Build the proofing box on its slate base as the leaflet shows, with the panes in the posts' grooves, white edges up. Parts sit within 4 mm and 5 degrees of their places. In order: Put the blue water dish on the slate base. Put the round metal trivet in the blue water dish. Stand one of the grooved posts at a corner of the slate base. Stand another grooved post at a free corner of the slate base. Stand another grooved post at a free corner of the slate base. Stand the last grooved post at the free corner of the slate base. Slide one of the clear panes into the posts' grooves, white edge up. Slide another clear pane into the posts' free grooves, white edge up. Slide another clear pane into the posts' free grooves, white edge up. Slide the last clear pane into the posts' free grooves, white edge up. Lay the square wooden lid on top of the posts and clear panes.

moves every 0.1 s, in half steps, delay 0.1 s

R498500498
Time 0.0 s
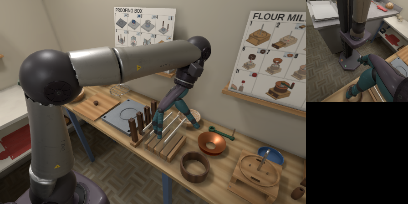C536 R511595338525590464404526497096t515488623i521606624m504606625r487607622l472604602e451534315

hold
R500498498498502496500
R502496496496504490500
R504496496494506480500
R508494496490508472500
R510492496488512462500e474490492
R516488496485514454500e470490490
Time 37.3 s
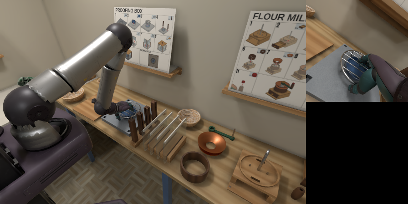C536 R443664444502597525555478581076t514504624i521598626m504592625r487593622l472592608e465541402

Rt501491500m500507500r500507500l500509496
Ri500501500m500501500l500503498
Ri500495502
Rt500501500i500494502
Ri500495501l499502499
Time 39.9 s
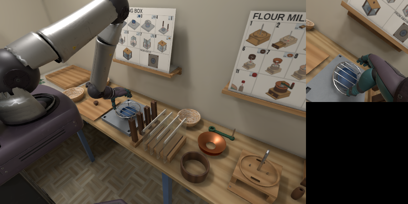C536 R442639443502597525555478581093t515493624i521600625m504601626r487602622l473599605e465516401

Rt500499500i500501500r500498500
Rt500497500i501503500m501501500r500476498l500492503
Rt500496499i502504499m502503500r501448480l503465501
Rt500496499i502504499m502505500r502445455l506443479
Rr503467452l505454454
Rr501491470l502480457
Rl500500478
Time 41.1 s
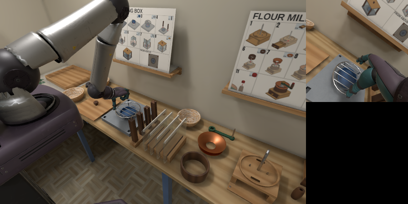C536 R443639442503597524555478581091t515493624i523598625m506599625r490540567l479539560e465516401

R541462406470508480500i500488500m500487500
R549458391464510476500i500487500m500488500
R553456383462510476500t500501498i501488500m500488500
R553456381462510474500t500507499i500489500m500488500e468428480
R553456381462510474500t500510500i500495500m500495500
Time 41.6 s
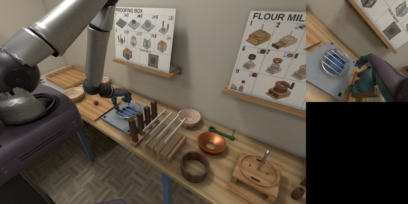C536 R451632424517599504556487582059t515505625i524578625m506580625r490540566l479539559e460502399

R553458383462508474500t500511500i500497500m500496500
R549464389464508476500t500511500
R539488414472506482500t500501500i500498500m500497500
R525512444482506488500t501508498i500494499m500494498r500500498l500501499
R512522472t500503500i500499500m500499500r501500500l500501500
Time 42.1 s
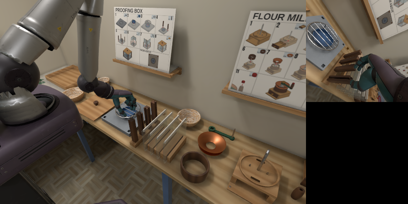C536 R462624400532592478560498580038t515518625i524571625m506571625r490540566l479539559e454492395

R506518488t501511498i500497499m500497499r500500498l500500499
R500508494t500500501i500503501m500503501r500500501l500499501
R498504496
hold
R500500498i500501500
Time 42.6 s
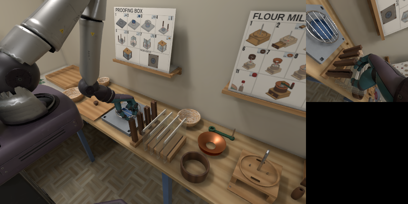C536 R464628397534590474561500579032t515523624i524570626m506570625r490540566l478539559e455496398

hold
hold
R500508498498500500500t500503500i500498500m500499500
R500518498t500507498i500496499m500497499r500500499l501501499
R500530498t500502500i500499500m500499500r499500500l501500500
R500536498500498500500r500500501
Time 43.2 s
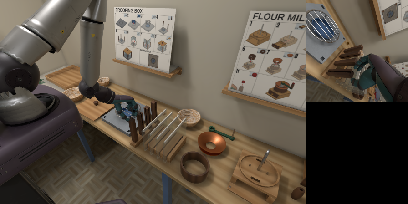C536 R464629397534590473561500579028t515526624i524568625m506569625r490540566l479539559e455497399

R500536496i500501500r500500501
R500532496e516542512
R500522496
hold
hold
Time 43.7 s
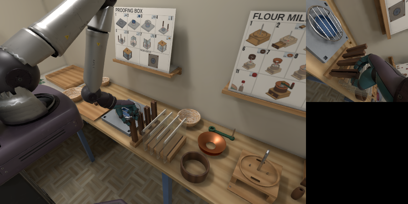C536 R464636397534590473561500580030t515525625i524569625m506570625r490540566l479539560e458505402

Rt500506500i500496500m500495500
hold
Rt500506500i500496500m500495500
Rt500501500i500496500m500495500
Rt500502499i500501500m500499499
Rt501514496i499496499m500495498r500500498l500501499
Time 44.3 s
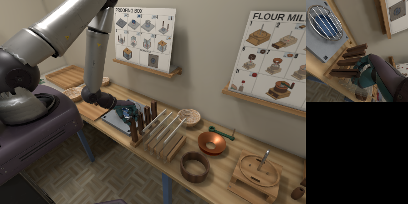C536 R464636396534590474561500580022t515529625i524565625m506565626r490540566l479539560e458506402

Rt502526491i498491497m500490495r500500497l500500497
Rt503532487i498485495m499485493r500500497
Rt503529488r500500497l501500497
Ri498484495r500500497
Rr500500497l501501498
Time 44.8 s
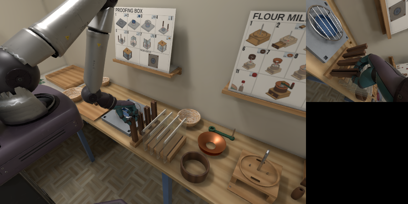C536 R464636396534590474561500580018t516532624i523565625m506565625r490540563l479539557e458506402

Rr500500497l500500498
hold
Rt502529488r500501497l500500498
hold
R500488498
R500470498r500501499l500501499
R498446502500498500500
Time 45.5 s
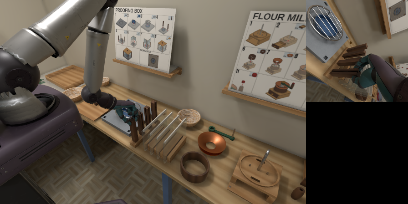C536 R464636396534590474561500580018t515532624i523565625m506565625r490541558l479540553e458506402

R492426510500494500500
R482424528500484500500r499501499l500501499
R471432550500470500500
R463448568500460500500
R465460578500454500500
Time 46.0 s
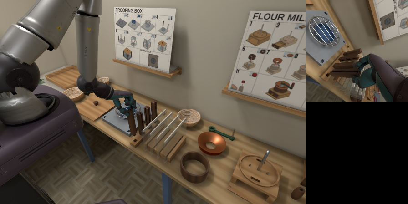C536 R462623401536590476555500584018t515532624i523565625m506565625r490542556l478541551e451490396

R475470576500452500500
R489476572500450500500e498470472
R503480566500450500500
R515484562502452500500
R525488558502452502500
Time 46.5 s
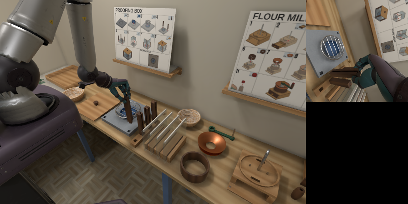C536 R457617417542590489523501597018t515532624i523565625m506565625r490542556l478541551e447482391

R533492554502452502500
R539494552500452502500
R545496549500450500500
R547498549500450500500
R549498547502450502500
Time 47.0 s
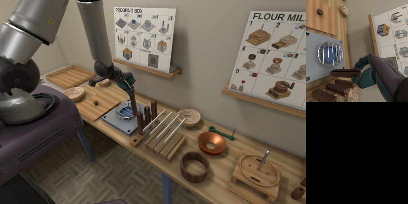C536 R464615430543590504489501599018t515532624i523565625m506565625r490542556l478541551e455481384

R549498547502452502500
R551498547502452502500
R549500547500452502500e619572397
R549500547500450500500e640614366
R551502549500452500500
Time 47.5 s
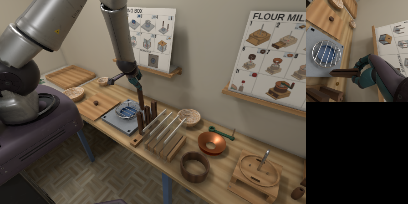C536 R473616441538591518455501589018t515532624i523565625m506565625r490542556l478541551e472488370

R557500549502454500500t501528488m500485494r500501499e634710342
R559512549504456500500e601734373
R555534547504456500500
R540556538502462502500
R522566524502474502500
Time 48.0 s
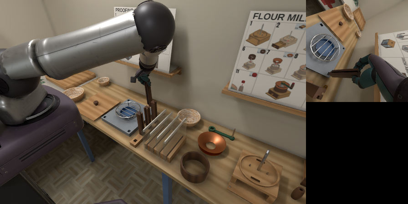C536 R484618452530590530428501569018t514532624i523565625m506565625r490543556l478541551e497527343

R508558512
R498538502
R498518500t504528488
R498508498
hold
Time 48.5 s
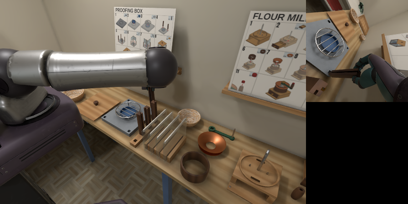C536 R487629455526590534420500560018t514532624i523565625m506565625r490543556l478541551e498545343

hold
hold
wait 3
R496500500
hold
hold
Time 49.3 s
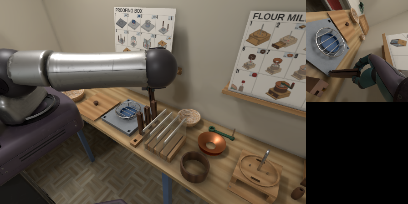C536 R487629456526590534420500560018t514532624i523565625m506565625r490543556l478541551e498545343

hold
R494500500
R492502502
R488504504t505528489m499484493
R488506504
R490510502
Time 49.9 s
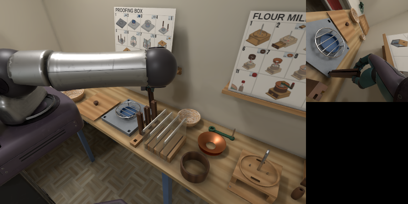C536 R486630456526590534420500560018t514532624i523565625m506565625r490543556l478541551e498545344

R494514500
R496512498
R498512498
hold
hold
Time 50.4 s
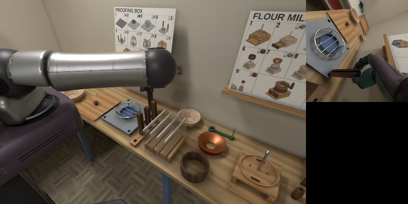C536 R485631457526590535420500561018t514531624i523564625m506564625r490543556l478541551e498546345

hold
hold
R498500496
R498492496
R498490496
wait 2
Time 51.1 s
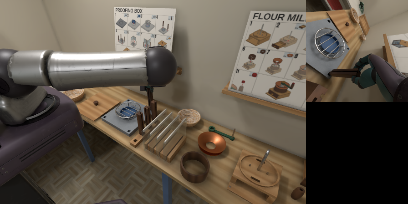C536 R485631457526590534420500560018t516531624i523565625m506564625r490543556l478541551e498545345

hold
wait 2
R502496498498498500500
R506492496498494500500
R510490496498492502500
R510490494500492502500
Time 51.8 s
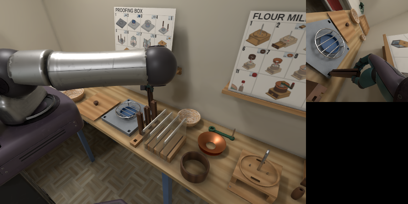C536 R485630456525591534420500560018t516531624i523565625m506564625r490543556l478541551e498545345

R506496494
R502500496t502529489m499486494
R500504498
hold
hold
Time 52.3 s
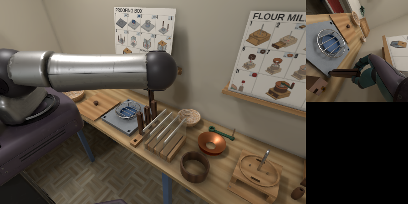C536 R487629456523591535418499557018t515531624i523564625m505564625r490543556l478541551e498547343

R498500498
R498500498
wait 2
R498502498
R498506496
R498512496
R498516496
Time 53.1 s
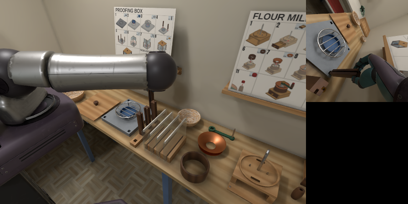C536 R487630456523591534418500557018t515531624i523564625m505564625r490543556l478541551e498548343

R498514498
R498508498
hold
hold
hold
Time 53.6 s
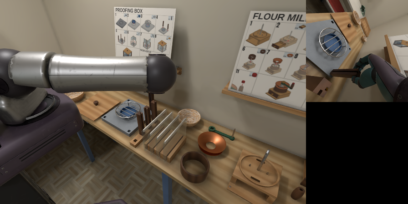C536 R487633455523591534418500557018t515531624i523564625m505564625r490543556l478541551e497549344

R498504500498500500500
R498510500
R498516500
R498516500498502498500t502529488i499485494
R498512500
Re498510502
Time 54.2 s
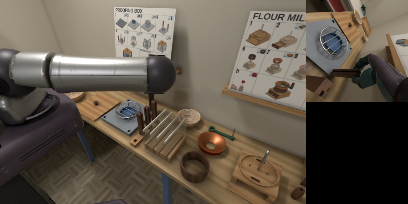C536 R487635456524591533418500557018t515531624i523564625m505564625r490543556l478541551e497550345

R498502498500500500500
hold
hold
hold
Rt501515495i499493498m500493497
Rt501500500i500499500m500499500
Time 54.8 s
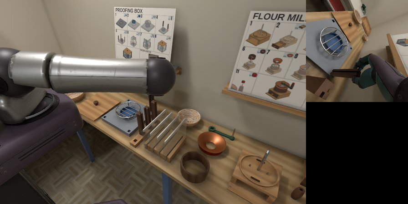C536 R487636456524591533418501558018t514531624i524564625m505564625r490543556l478541551e497552345

Rt500498500i500502500m500502500
Rt500497500i500504500m500504500
Rt500494500i500506500m500506500r500499502l500499501
Ri500506500m501505500r500497503l501497503
Rt501497500i500501501m501501501r500498506l501498505
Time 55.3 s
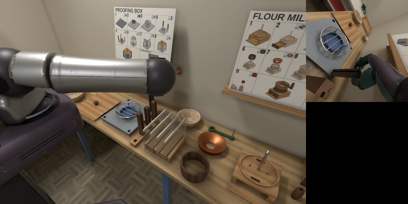C536 R487636456524591533418501557027t514526625i524568625m505568625r490542556l478541551e497552345

Rt501500500m501499500r500499504
hold
Rr500500502l500500502
Rr500500502
Rr500500502l500500502
Rr500500502l501500502
Rr500500502
R498496500r500500502
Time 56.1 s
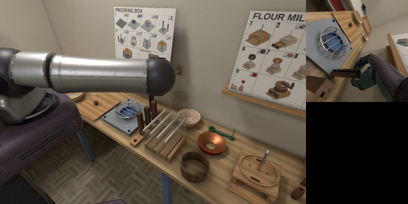C536 R487636456524591533418501557030t515524625i524569626m506569625r490540565l479539559e497552345

R498478500l500500501
R498458496t500498500i500502500m500502500
R496434486
R494422468502502500500t500499500
R489436434
R485462400502504500500
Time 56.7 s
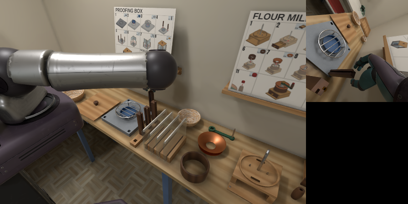C536 R486627454524591533418501557034t515522625i524571626m506571625r490540566l479539560e498545342

R483486376502504498500
R481494368504506498500
R481500370
R483504378502504500500
R485520408502504500500e477506416
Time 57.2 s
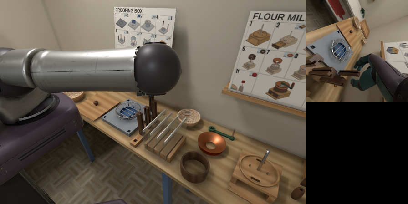C536 R483622431526590535420500560034t515522625i524571626m506571625r490540566l479539560e496536320

R489530442e483520446
R494530474
R496520490
R500508498
hold
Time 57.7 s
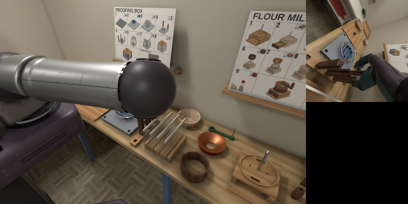C536 R481627419527590535421500562034t515522625i524571626m506571625r490540566l479539560e493538308

hold
hold
hold
R496508500500498500500t500505499i500497499m500499499
R496518500t501509498i500495499m500497499r500500498l500501498
R496530500t500503500i500498500m500499500r500499500l501500500
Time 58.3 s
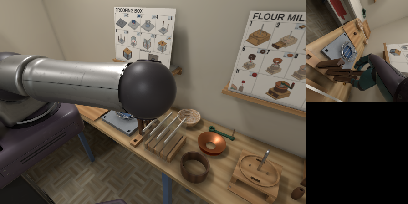C536 R482628419527590535421500562034t515522625i524571626m506571625r490540566l479539560e493539308

R498536498500498498500t500504499i500498500m500498500r500500499l500500499
R498538498t500496501i500502501m500500501r500500501l500500501
R498534498
R498524500t500496501i500501500
hold
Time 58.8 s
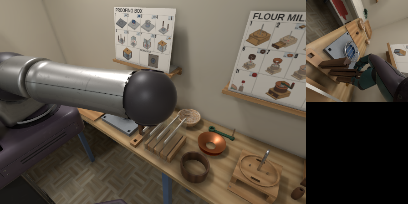C536 R482635419527590535420500560028t515526624i524569626m506569625r490540566l478539559e493544310

hold
Rt500506500i500495500m500495500
R498498498
Ri500495500m500495500
Rt500500499i500499500
